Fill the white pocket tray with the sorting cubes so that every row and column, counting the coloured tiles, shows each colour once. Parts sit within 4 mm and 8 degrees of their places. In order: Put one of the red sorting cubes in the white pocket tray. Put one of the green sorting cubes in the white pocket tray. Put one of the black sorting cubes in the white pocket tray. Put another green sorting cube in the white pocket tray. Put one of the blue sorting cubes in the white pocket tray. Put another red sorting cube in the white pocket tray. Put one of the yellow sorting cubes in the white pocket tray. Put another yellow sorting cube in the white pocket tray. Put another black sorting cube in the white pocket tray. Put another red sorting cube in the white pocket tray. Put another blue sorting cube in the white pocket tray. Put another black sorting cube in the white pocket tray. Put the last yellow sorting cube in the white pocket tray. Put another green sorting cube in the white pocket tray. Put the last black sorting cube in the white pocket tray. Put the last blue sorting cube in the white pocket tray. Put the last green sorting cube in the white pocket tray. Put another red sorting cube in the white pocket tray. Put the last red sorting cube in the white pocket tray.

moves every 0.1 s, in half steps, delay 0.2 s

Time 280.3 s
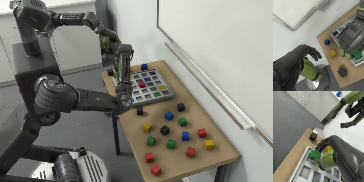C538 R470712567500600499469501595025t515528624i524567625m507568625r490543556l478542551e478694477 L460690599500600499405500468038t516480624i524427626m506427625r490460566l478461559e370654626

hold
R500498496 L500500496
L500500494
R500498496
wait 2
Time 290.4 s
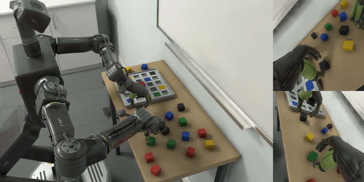C538 R511715448499600500546500589037t515521624i523573625m506572625r490540566l478539560e449655373 L499715499499600500401499484042t515482624i524425626m507425625r490460566l478461559e449665568

L498514506
L498522504
L497526501
L497518501
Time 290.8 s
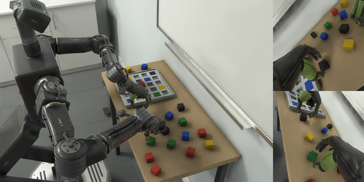C538 R511715448499600500546500589037t515521624i523573625m506572625r490540566l478539560e449655373 L499718499499600500401499484042t515482624i524425626m507425625r490460566l478461559e448667568

hold
L497498501
hold
Lt500493500i500507500m500506500
Lt500497500i499502500m500501500
L498500499t501490499i499505499m500504499r500500499l500500499
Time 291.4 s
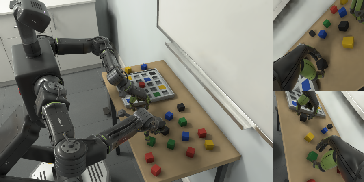C538 R511715448499600500546500589037t515521624i523573625m506572625r490540566l478539560e449655373 L499721499499600500401499484041t515481624i524425626m507425625r490460566l478461559e448668568

Lt500495500i500507500m500506500r499500500l501500500
Li500505500m500505500
Lt500502500i500499500m500501500
Lt501492498i499502499m500502499r500500499
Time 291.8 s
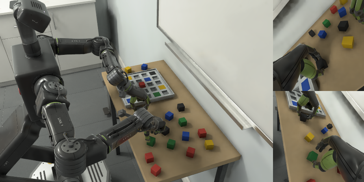C538 R511715448499600500546500589037t515521624i523573625m506572625r490540566l478539560e449655373 L499721499499600500401499484028t515474624i524432626m507431625r490460566l479461559e448668568

Lt502483495i499506498m499505497r501500497l500500498
L497496503t502478493i499510497m499509496l501500497
L495480507t502481494i499511497r500500497
L492462514m500509497r500500497l501499497
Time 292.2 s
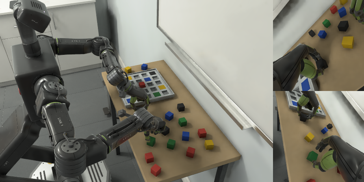C538 R511715448499600500546500589037t515521624i523573625m506572625r490540566l478539560e449655373 L499721499499600500401499484026t516472624i523432625m506431625r490460564l479461558e448668568

L485452531498496499500r500500497
L478450549500494500500t501481494r500500497l500500498e489470543
L469456565500492500500r500500497l500500498e481472557
L464468578500492500500e472480569
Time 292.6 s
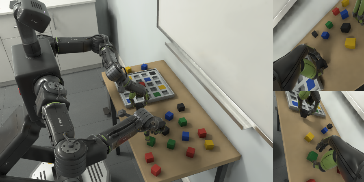C538 R511715448499600500546500589037t515521624i523573625m506572625r490540566l478539560e449655373 L497713504500600499402500483025t516472624i523432625m506432624r490460561l479460555e447664575

L462480584500492500500
L461490586500492500500r500499498l500499498
L461498586500492500500
L462504584501492503500
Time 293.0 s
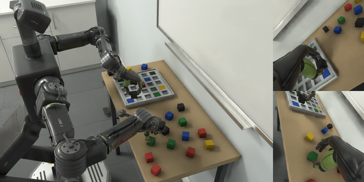C538 R511715448499600500546500589037t515521624i523573625m506572625r490540566l478539560e449656373 L490708520500600499403500477025t515472624i523432625m506432625r491460558l479460553e439661590

L465508576501492503500r499499499l500499499e451500558
L468512567500492500500e451502551
L475516550500494500500e461508538
L482518534501496503500r500498499e476510521
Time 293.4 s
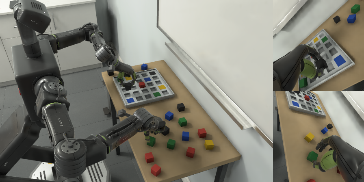C538 R511715448499600500546500589037t515521624i523573625m506572625r490540566l478539560e449655373 L482709537500600499404500471025t515472624i523432625m506432625r490459557l478459551e428662604

L491508518e490502509
L496502505500498500500
L499498502
hold
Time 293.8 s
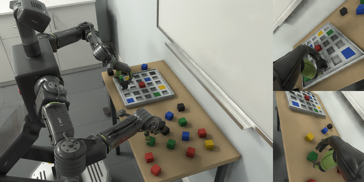C538 R511715448499600500546500589037t515521624i523573625m506572625r490540566l478539560e449655373 L479712544499600499405499468025t515472624i523432625m506432625r490457556l478459551e424664607

hold
hold
R497504503t500498500i500502500m500503500e504488502 L497508501496500498500
R497512503 L499516502494498498500
R499522502498500499500 L499520502
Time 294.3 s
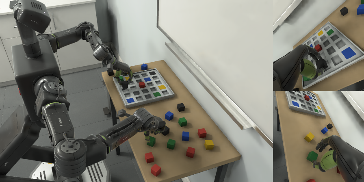C538 R511715448499600500546500589037t515521624i523573625m506572625r490540566l478539560e449655373 L479712544500600499405499468025t515472624i523432625m506432625r490457556l478459551e424664607

R499528502 L498522499498500499500
R499516502 L498520499499500497500
L497520501
L497512501
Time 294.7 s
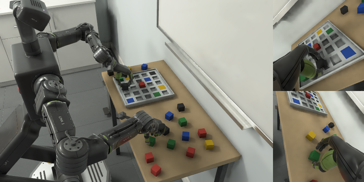C538 R511720448499600500546501589041t515519624i523575625m506575625r490540566l478539560e451655374 L479717544501600497405499467025t515472624i523432625m506432625r490457556l478459551e423667607

hold
hold
R498498499
Rt500506500i500495500m500495500 Lt501486496i499508498m500507498
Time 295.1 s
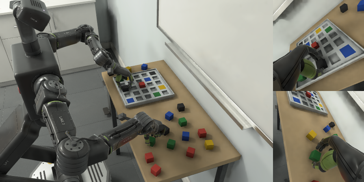C538 R511721448499600500546501589041t515519624i523575625m506575625r490540566l478539560e451655374 L479719544501600497406500467025t515472624i523432625m506432625r490457556l478459551e422668607

Rt500511500i500489500m500489500 L499500502t500495499i500503499m500502499
R497500501t500507500i500492500m500492500 Lt500501500i500499500m500499500
Rt500506499i500498500m500498500r500500499l500500499 L497500501t500503500i500497500m500497500
Rt501513496i500497498m500497498r500500497l501500498 L497496501t500503500i500496500m500497500
Rt502521494i499493498m499493497l501500497 L497488501
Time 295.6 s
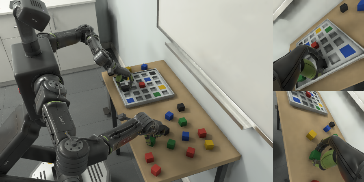C538 R511721448499600500546501589028t515525625i523568625m507568625r490540566l478539559e450655374 L479720544501600497406500467029t515474624i524430625m507430625r490457556l478459551e422668607

Ri499491498m499491497r500500497 L499476502500502500500t500503500r500502502l500501501
Ri499489498m499490497r500500497l501500498 L504468510500508500500t500503500r500501504l500501503
R498494504r500500497l500500498 L510464523500512500500r500503505l501502507
R497478507t501519494r500500497l500500498 L515470537500516500500r500501506
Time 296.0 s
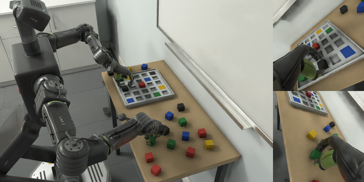C538 R511721448499600500546501589025t516529624i524568625m506568625r490540562l479539556e450655374 L480716544501600497405500470034t515477624i524428625m507428625r490459558l478459552e422666608

R495460517501498498500r500500497l500500498 L519480544500518500500l500501503
R491448537500492500500 L523488550501520498500r500499503l500500502e463480526
R486446561500486500500r500501497l500501498 L524494553501520498500m500499500r500500502l500500502
R482456581500482500500 L524498553500520500500r500500502
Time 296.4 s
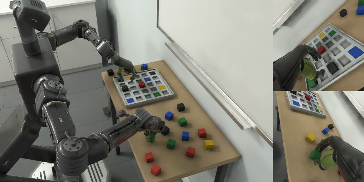C538 R510714452500600500543500590025t515528624i524568625m506568625r490540559l479540554e452655375 L484711553501600497402500482036t515478624i524428625m507428625r490460563l478461557e414661614

R479470593500478500500 L523500550500520500500r500500502
R478484601500476500500r499501499l500501499 L523498550500520500500
R479492604500478500500 L523498550501520498500
R479498604500478500500e570530565 L523498550501520498500
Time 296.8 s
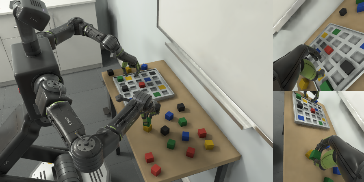C538 R506708471500600500529500596025t515528624i524568625m506568625r490541557l478541552e464661382 L489711564500600497400500498036t515478624i524428625m507427625r490460566l479461559e408660617

R477498603500478500500r500502499l500501499 L522498552501518498500
R477498603500478500500 L522496552501518498500
R477498603501478498500 L523496550501520498500
R478496601503476499500 L523498550500520500500
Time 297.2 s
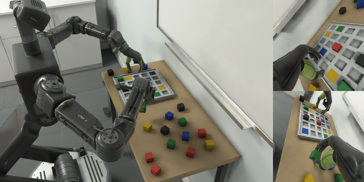C538 R502708494499600499513501599025t515528624i524568625m506568625r490543556l478542551e479668398 L495711575500600498401500512036t515478624i524428625m507427625r490460566l479461559e405660619

R478498601502476501500 L523500550502520501500
R478498601500478500500e542508597 L523500548503520499500
R478498601501478498500e535502599 L523500548501520498500
R478498601501478498500 L523502550501520498500
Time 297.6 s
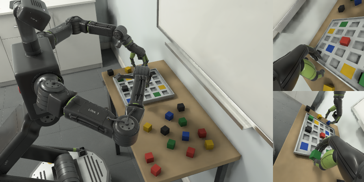C538 R497708516499600499495501600025t515528624i524568625m506568625r490543556l478542551e489672419 L500711586500600498404500527036t515478624i524428625m507427625r490460566l479461559e405660619

R477502599500478500500 L522504548503520499500
R481506589502478501500 L519506542503520499500
R483510578503478499500 L519508538503518499500
R487514557501482498500 L513510527502516501500
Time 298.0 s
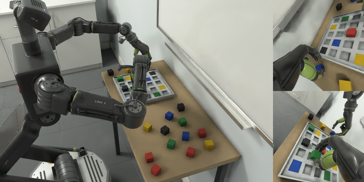C538 R493709538499600499478501598025t515528624i524568625m506568625r490543556l478542551e493673441 L505713597500600499409501541036t515478624i524428625m507427625r490460566l479461559e409663617

R491516537501488498500 L507510516502512501500
R495510517 L502504505
R497502503
hold
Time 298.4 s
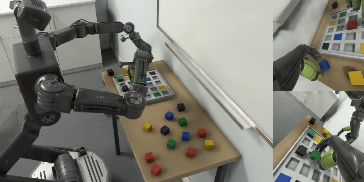C538 R491712547500600499469501595025t515528624i524568625m506568625r490543556l478542551e493674451 L507715602499600499413500549036t515478624i524428625m507427625r490460566l479461559e413665614

hold
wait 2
R500498496 L501498498
L502496496
hold
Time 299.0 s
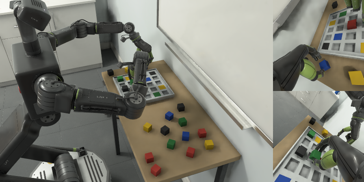C538 R491712547500600499469501595025t515528624i524568625m506568625r490543556l478542551e493675451 L507715602500600499413500549036t515478624i524428625m507427625r490460566l479461559e413665614

hold
R499498497
Ri498489497
R500506496501500503500 L498502499t500503500i500498500m500498500
R502522496502500505500 L499510497
R502532496502500505500 L499520497
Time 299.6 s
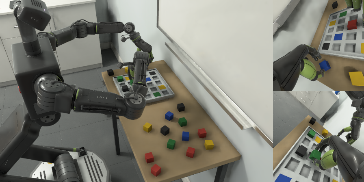C538 R491712547500600500469500595025t515528624i523568625m506568625r490543556l478542551e493675451 L507715601500600499413500549036t515478624i524428625m507427625r490460566l479461559e413665614

R499530497 L499528497e506510496
R499518497500500500500 L498524499e503504497
R499508497
R498500499
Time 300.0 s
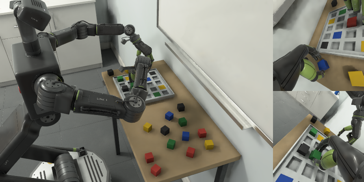C538 R491718547497600501469499595025t515528624i523568625m506568625r490543556l478542551e492679450 L507720601500600499413500549041t515481624i524426625m507425625r490460566l479461559e413666614

hold
hold
R499498497t501509498i500494499m500495499 L499498497t500489500i500511500m500511500
R499500497t501500500i500499500m500499500 L499500497
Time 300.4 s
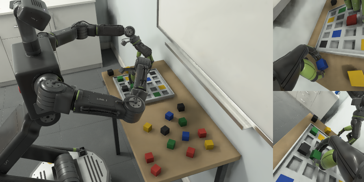C538 R491719547497600500469499595025t515528624i523568625m506568625r490543556l478542551e492679450 L507721601500600499413500549041t515481624i524426625m507425625r490460566l479461559e413666614

Rt500498500i500502500m500502500 Lt501499500i499500500m499500500
R501496498t500496500i500504500m500504500 Lt501493499i499501499m499501499r500500499l500500499
R500480496i500504500m500504500 Lt502484496i499505498m499505498r500500497l501500497
R500462489500504500500t500497500 Lt502479494i499511497m500510497
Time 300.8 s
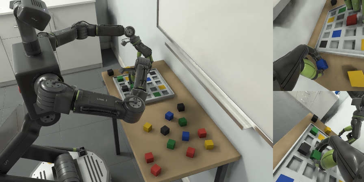C538 R491719547497600500469499595030t515525624i523570625m506570625r490543556l478542551e492679450 L507721601500600499413500549029t515475624i523431625m506430625r490460566l478461559e413666614

R504458465500512500500t500497500i500501500r500500503l500500503e508476464 Lr500500497
R506466438500520500500r500499504l500499504 L499496497i499511498m500510497r500500497l501500498
R510480418500528500500r500497507l501497506 L499490497l500500498
R511492409500534500500t500499500r500498504l501499503 L500482496500498500500r500500497l500500498
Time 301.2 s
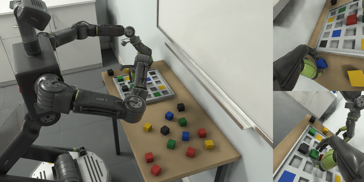C538 R492712540497600500477499597036t515522624i523573626m506573625r490543558l478542553e493675442 L507721602500600499413500549025t515472624i523432625m506432625r490460562l479461556e413666614

R511496405500534500500r500500502 L498476495500492500500r500500497l500500498
R511498405500534500500r500500502l500500502 L494472493500486500500
R510498407498534499500 L492470488500482500500i499510497r500499497l500499498
R510498407497534501500r500500502 L493468484500480500500
